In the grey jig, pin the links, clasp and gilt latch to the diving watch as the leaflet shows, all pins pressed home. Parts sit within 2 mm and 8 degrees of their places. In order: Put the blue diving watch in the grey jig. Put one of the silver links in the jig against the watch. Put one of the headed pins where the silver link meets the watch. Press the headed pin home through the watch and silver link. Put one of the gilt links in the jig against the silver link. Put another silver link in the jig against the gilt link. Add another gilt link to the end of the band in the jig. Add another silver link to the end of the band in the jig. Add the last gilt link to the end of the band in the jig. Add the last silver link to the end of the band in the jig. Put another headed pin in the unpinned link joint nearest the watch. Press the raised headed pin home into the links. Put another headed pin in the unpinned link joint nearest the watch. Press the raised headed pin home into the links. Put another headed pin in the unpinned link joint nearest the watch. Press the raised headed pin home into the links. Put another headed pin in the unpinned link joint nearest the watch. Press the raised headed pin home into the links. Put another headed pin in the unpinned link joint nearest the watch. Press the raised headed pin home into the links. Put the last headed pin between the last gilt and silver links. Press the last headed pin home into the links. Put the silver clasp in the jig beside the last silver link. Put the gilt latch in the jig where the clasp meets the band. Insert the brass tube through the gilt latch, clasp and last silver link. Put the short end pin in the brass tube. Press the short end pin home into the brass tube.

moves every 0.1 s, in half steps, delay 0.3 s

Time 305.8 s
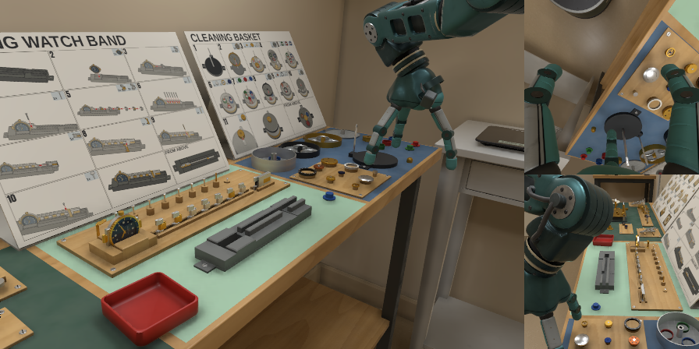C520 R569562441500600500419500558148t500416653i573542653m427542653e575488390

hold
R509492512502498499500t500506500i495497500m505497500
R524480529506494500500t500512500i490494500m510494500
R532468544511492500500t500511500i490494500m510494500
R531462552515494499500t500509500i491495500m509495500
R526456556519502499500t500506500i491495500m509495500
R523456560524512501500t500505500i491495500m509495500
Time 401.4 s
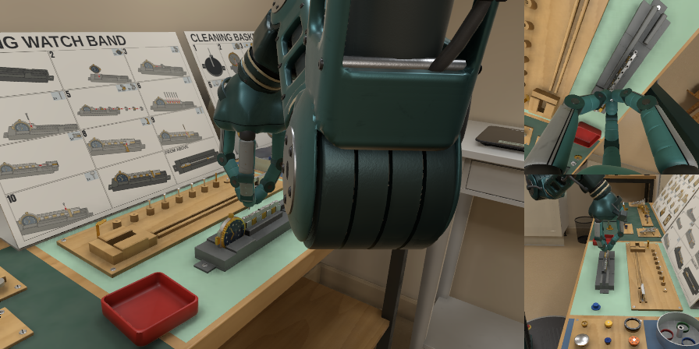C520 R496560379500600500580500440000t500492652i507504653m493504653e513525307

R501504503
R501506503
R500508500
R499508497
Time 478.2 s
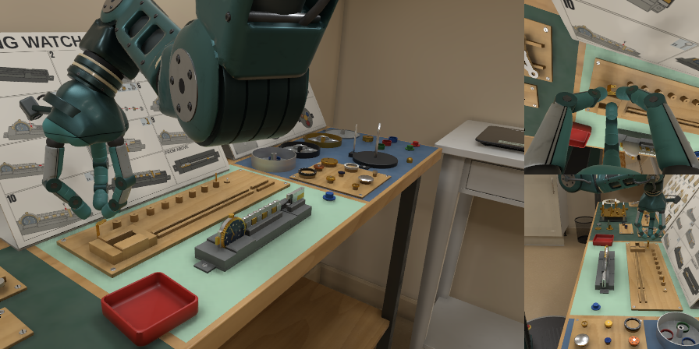C520 R445563375500600500577500563017t500483652i514508653m485509652e493516330

R500516500
R498508499
hold
R500500500
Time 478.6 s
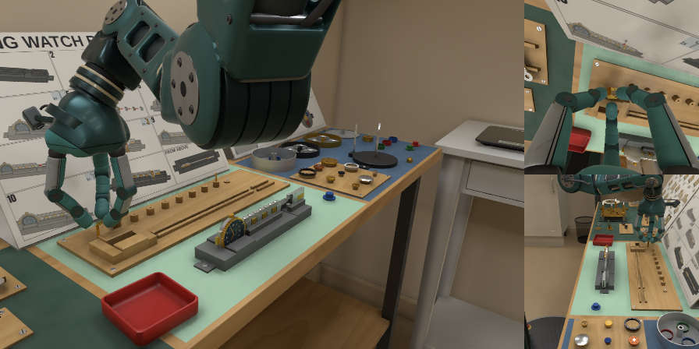C520 R446568374500600500578500563017t500483652i514508653m485509652e494516329

Rt500503500i497498500m502499500
Rt500505500i495497500m504498500
Rt500505500
Rt500505500i495497500m504498500
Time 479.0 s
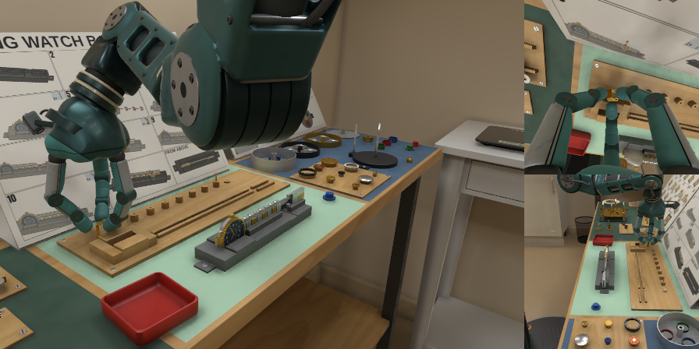C520 R446568374500600500578500563016t500484652i514508653m485508652e494516329

Rt500505500m501500500
Rt500500499i498499498m502499499
hold
Ri500500499
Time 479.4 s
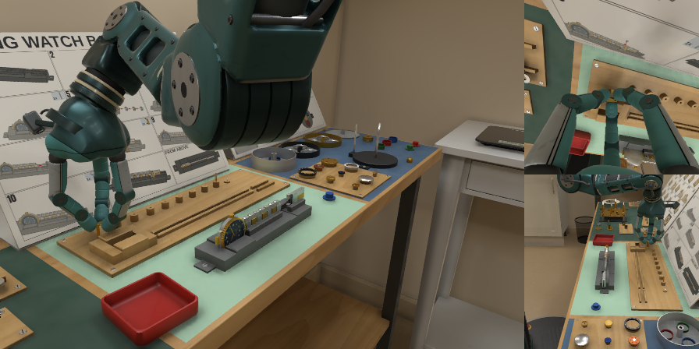C520 R446568374500600500578500563008t500489653i510506653m488507653e494516329

hold
hold
R500490500
R500480500
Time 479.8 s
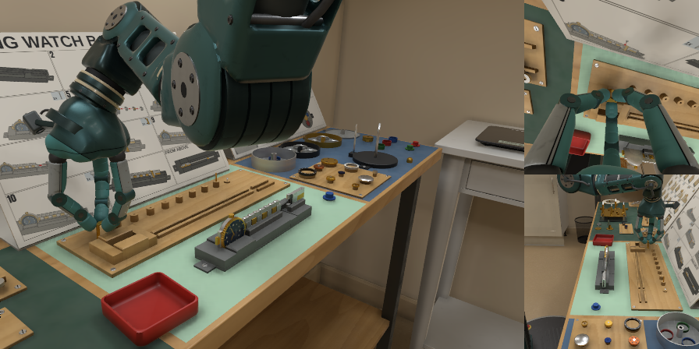C520 R446568374500600500578500563008t500488652i509505652m488507653e494516329

R500468500
R503464503500504500500
R516472518500520500500
R532484536500538500500
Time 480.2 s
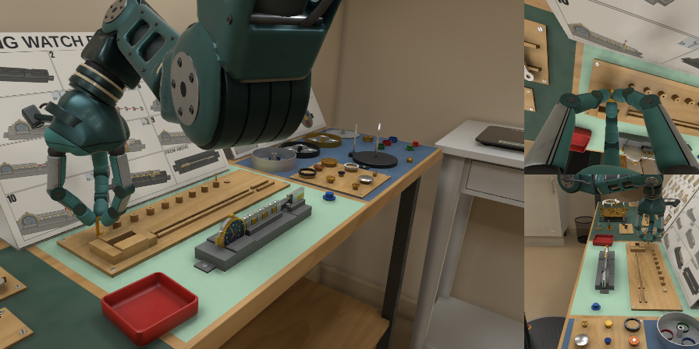C520 R446564374500600500578500563008t500488652i509505652m488507653e494516330

R544494550500554500500
R551496558500564500500
R555500559500572500500
R554502561500578500500
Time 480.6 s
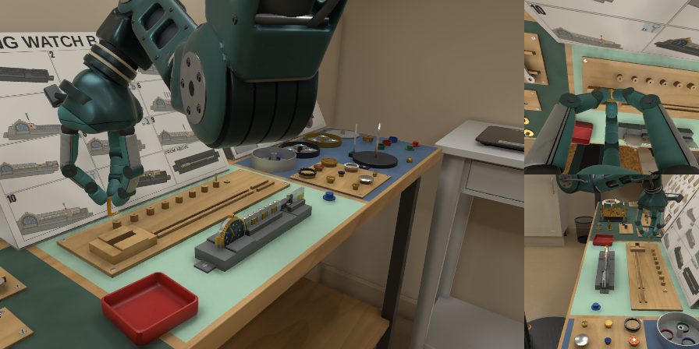C520 R451560381500600500591500541008t500488652i509505652m488507653e497517331

R552502560501582498500
R552504560501584498500
R553506558503584499500
R553508558503582499500
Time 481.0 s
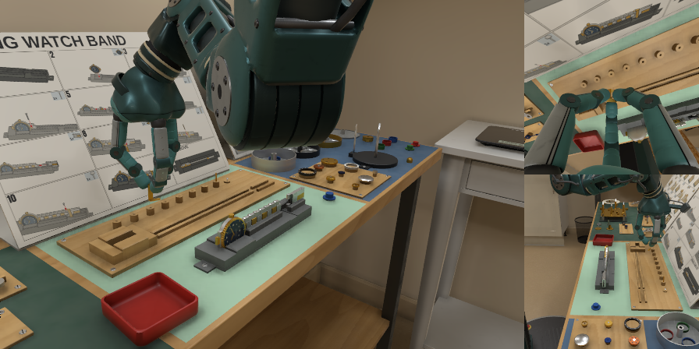C520 R461560392500600499600500494008t500488652i509505652m488507653e501517331

R552510560503576499500
R548514559503568499500
R539520546501558498500
R526522529501548498500
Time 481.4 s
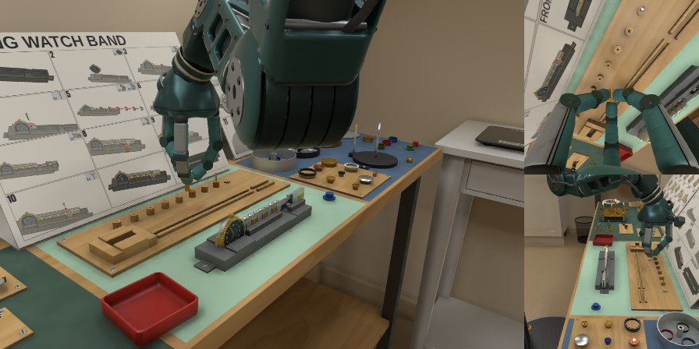C520 R474562407500600499574500432008t500488652i509505652m488507653e504517333

R513522515503528499500
R503520503503510499500
R499514497
R499508497
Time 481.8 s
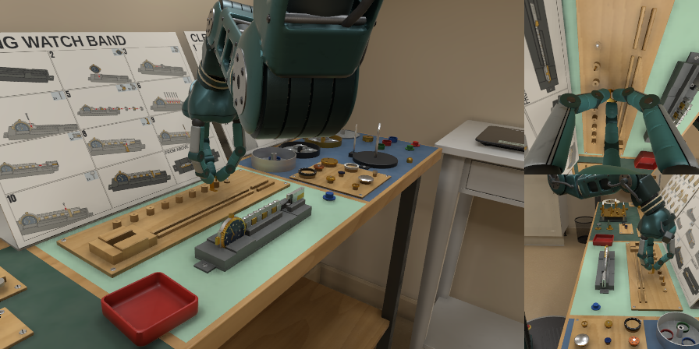C520 R480566414500600499547500412008t500488652i509505652m488507653e504516335

Rm501500500
Rt500499500i501500500m499500500
Rt500498500i501501500m499501500
Rt500497500i502501500m498501500
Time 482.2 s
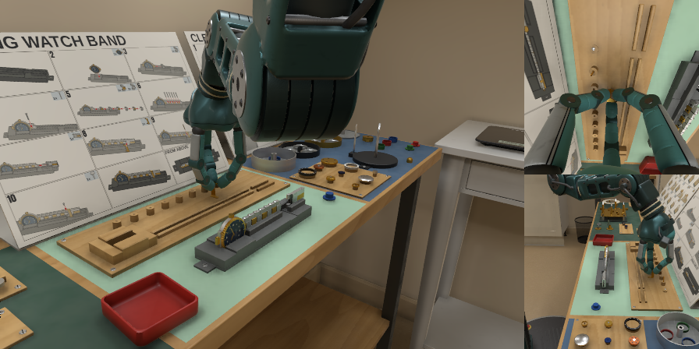C520 R480568414500600500546500411008t500488652i509505652m488507653e504516334

Rt500497500i503502500m497501500
Rt500497500i505503500
Rt500497500
hold
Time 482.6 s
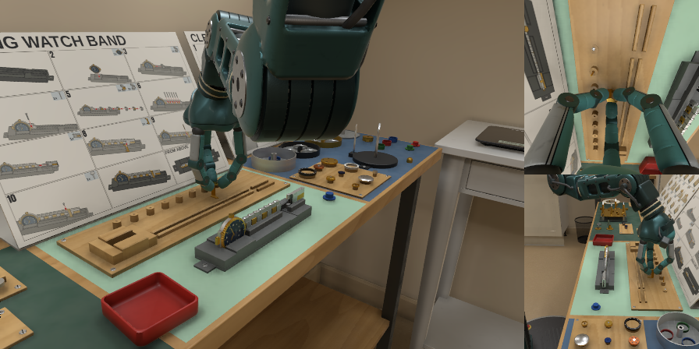C520 R480568414500600500546500411012t500486652i511506652m486508653e504516334

hold
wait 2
R500484500
R500472500500498500500t500501500i499500500m501499499
R500478500500482500500t500500501m503498499
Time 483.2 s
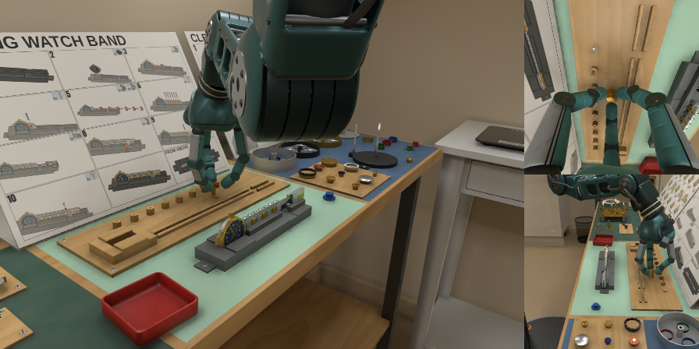C520 R480568414500600500546500411019t500482652i515509652m484509653e504516334

R500492500500462500500t500501501m501499500
R503498499498448499500t500501500i499499500m502499500
R503498499498438499500i499500500m499500500
R501498498499430502500
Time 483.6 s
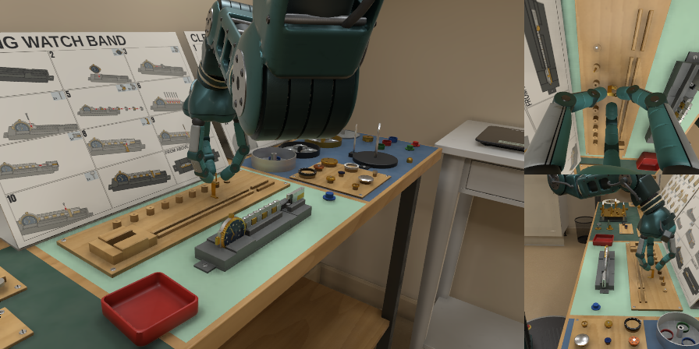C520 R480565414500600501551500414018t500483652i515509652m485508652e505516335

R501498498499424502500
R501498498500422500500
R502498501500420500500
R500498500500420500500
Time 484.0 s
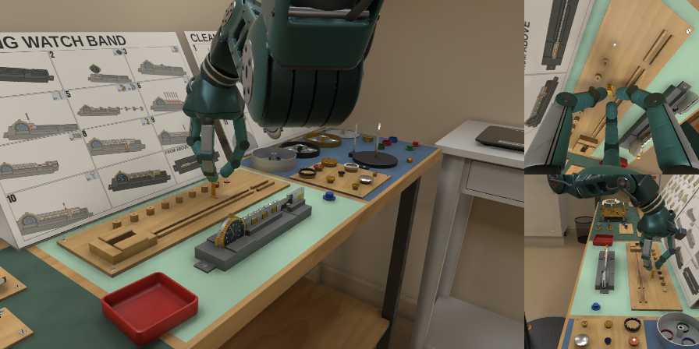C520 R480564413500600500586500450016t500484652i514508652m486508652e507513341

R500498500500422500500
R500498500500428500500
R500498500497434501500
R500498500498442499500
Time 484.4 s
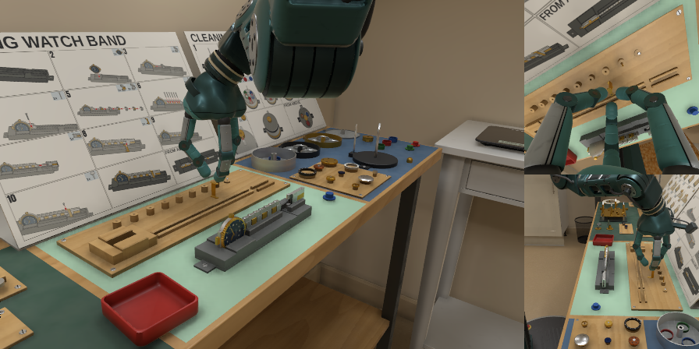C520 R481564413500600501600500506016t500484652i514508652m486508652e507507350

R500498500500452500500
R500500500500472500500
hold
hold
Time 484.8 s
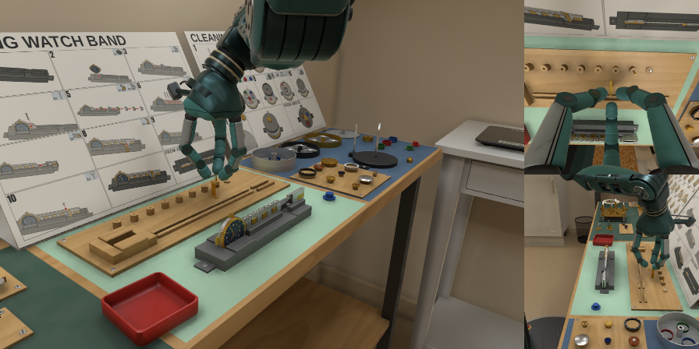C520 R481563413500600500588500547016t500484652i514508652m486508652e505501356

R501512498500502500500
R501524498500504500500
R501524498
R500516500
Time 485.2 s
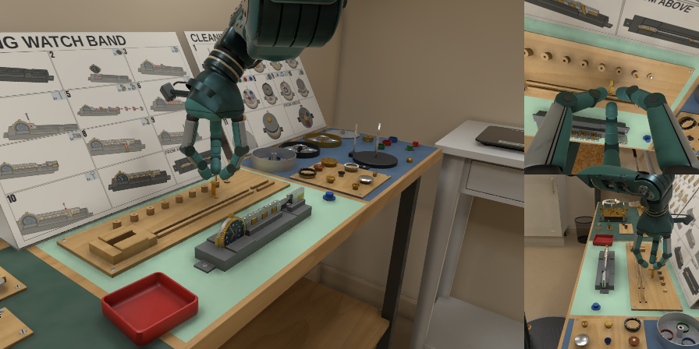C520 R481564413500600500582500557016t500484652i514508652m486508652e505499358

hold
R500502500
hold
Rt500504500i496498500m504498500
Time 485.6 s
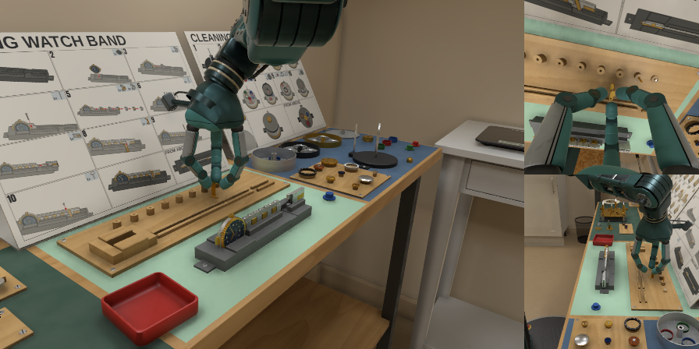C520 R481568413500600500583500556016t500484652i514508652m486508652e505499358

hold
Rt500504500i496498500m504498500
Rt500504500i496497500m504497500
Rt500499500i499500500m502499500
Rt500501500i498499499m501499499
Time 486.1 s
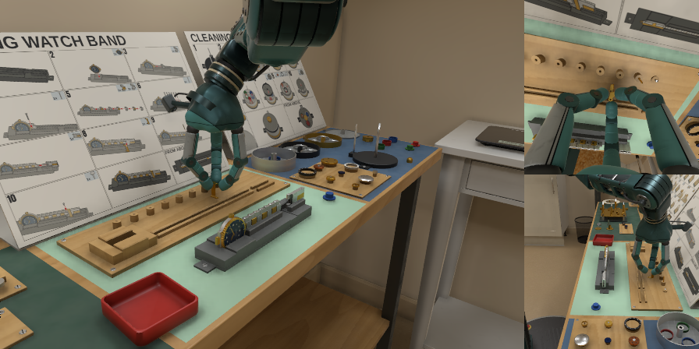C520 R481568413500600500583500556011t500487652i512507653m488507653e505499358

Rt500501499
Ri499499499
hold
hold
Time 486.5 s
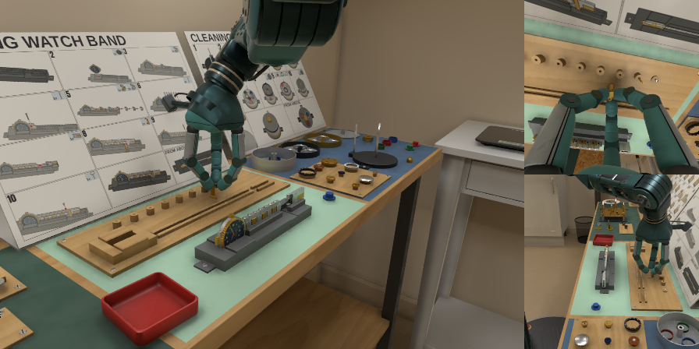C520 R481568413500600500583500556008t500487653i511506653m490506653e505499358

R500490500i499499499
R500478500i499499499
R500468500
R501464498500504500500
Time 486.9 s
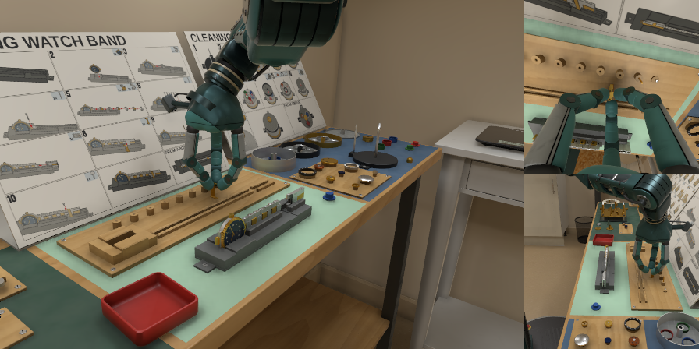C520 R481568413500600500583500556008t500487653i511506653m489506652e505499358

R510466493500520500500
R520474485500540500500
R533480475500556500500
R542486470500566500500
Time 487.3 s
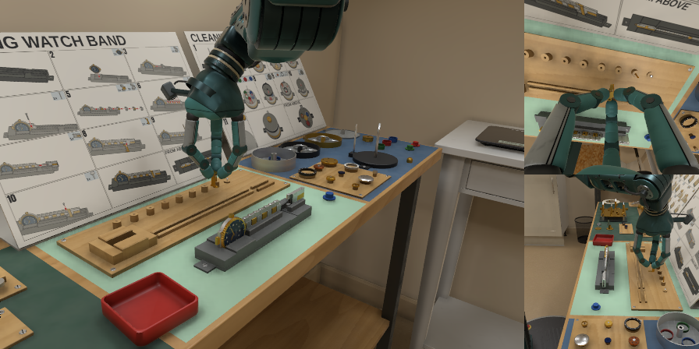C520 R481562413500600500584500555008t500487653i511506652m489506652e505500357

R545490467500576500500
R546494466500582500500
R546496466500586500500
R548498466500588500500
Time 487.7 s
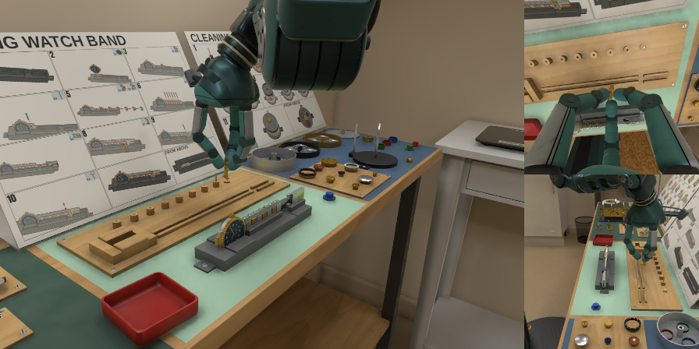C520 R487557408500600500598500520008t500487652i511506652m489506652e510509347

R546500466500586500500
R546502466498584499500
R545504467498578499500
R542508468500572500500
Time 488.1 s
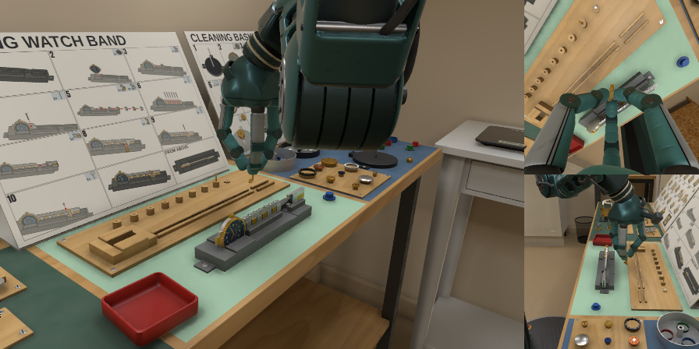C520 R498556400500600500587500452008t500487652i511506652m489506652e514520327

R533512475501562498500
R523516482501550498500
R513522490500530500500
R503526497
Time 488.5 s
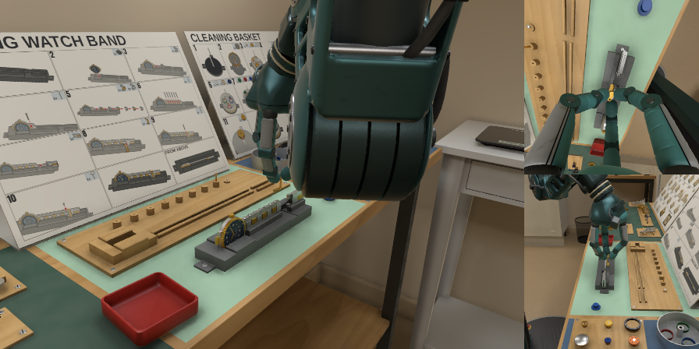C520 R508558393499600500548500412008t500487652i511506652m489506652e514523315

R500518500
hold
hold
hold
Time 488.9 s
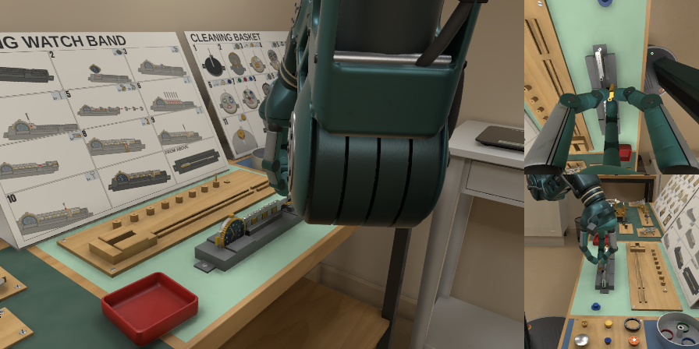C520 R510562392499600500531500405008t500487652i511506652m489506652e514524312

R500504500501496498500
R500510500501494498500
R497516501500492500500
R499516502500494500500
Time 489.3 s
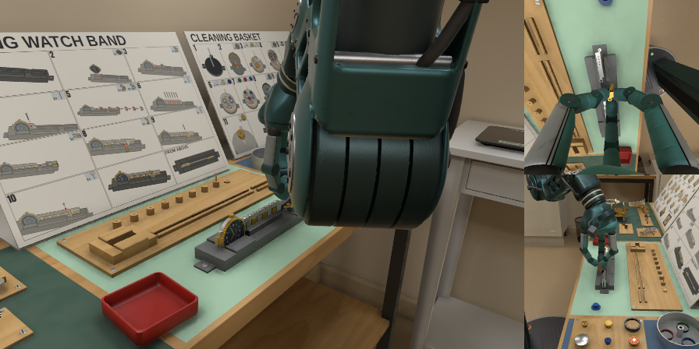C520 R510562392500600500532500405008t500487652i511506652m489506652e514524312

R500512500500496500500
R500508500m500499500
Rt500501500i500499500
Rt500499500i501500500m499500500
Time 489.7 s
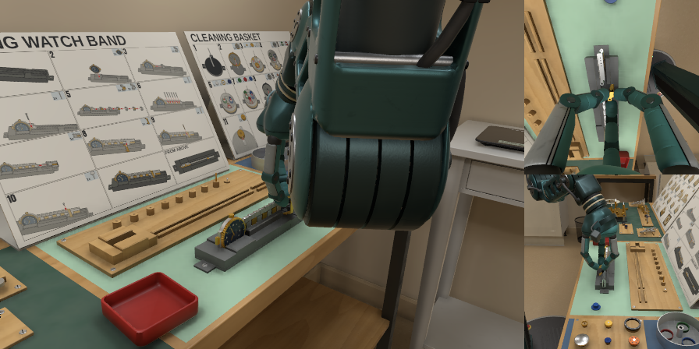C520 R510565392500600500536500407008t500487652i511506652m489506652e514524312

Rt500498500i501501500m499501500
Rt500498500i502501500m498501500
Rt500497500i503502500m497502500
Rt500497500i503502500m497502500
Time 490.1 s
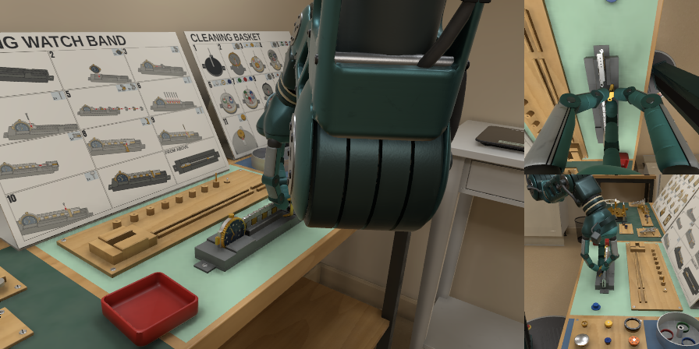C520 R510566392500600500537500407010t500486653i511507653m489506653e514524311

hold
hold
hold
hold
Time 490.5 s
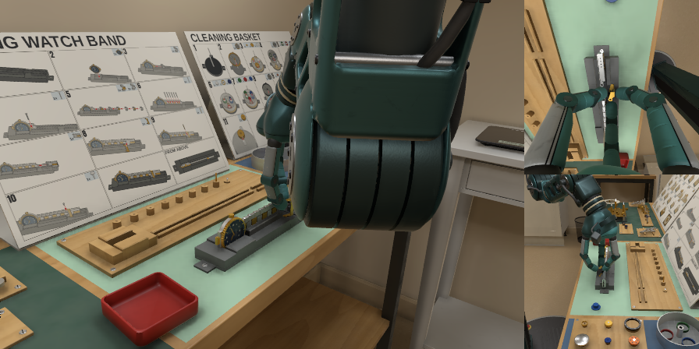C520 R510566392500600500537500407016t500483653i514508653m486508652e514524311

hold
R500486500
R503476503500494500500
R526480529498470499500
R549492557498442499500
R559498570499428502500
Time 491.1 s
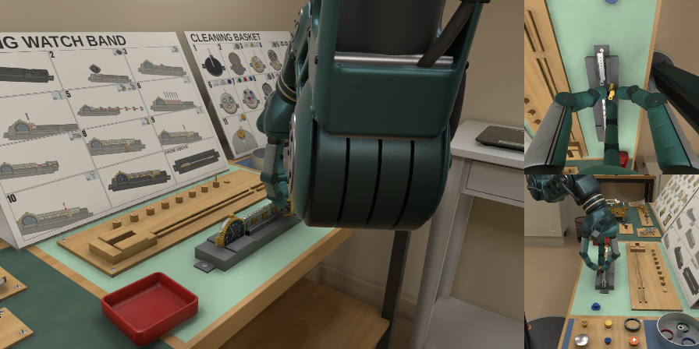C520 R510564392500600501537500407018t500483653i515509653m485508653e514524312

R553502563501430503500
R533510539502454501500
R513518515
R500520500
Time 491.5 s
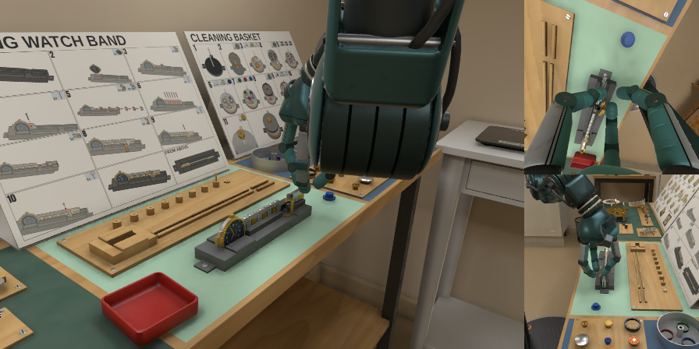C520 R521563405500600500575500434018t500483653i515509653m485509653e521518330

R495518496
R490512487
R487506481
R482500477
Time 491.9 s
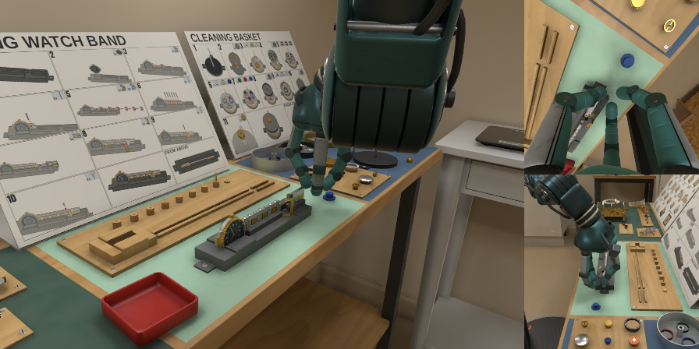C520 R522566407500600500580500440018t500483653i515509653m485509653e522517332

R482500477
R487500481
R491500490
R497500497
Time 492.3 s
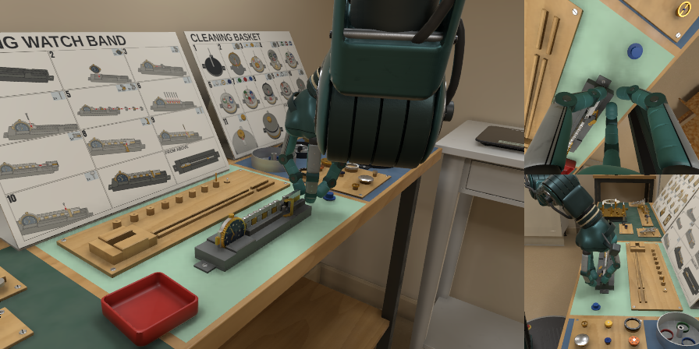C520 R519567402500600500580500440018t500483653i515509653m485509653e520520327

hold
hold
hold
R516502489508500512500t500497500i503502500m497502500
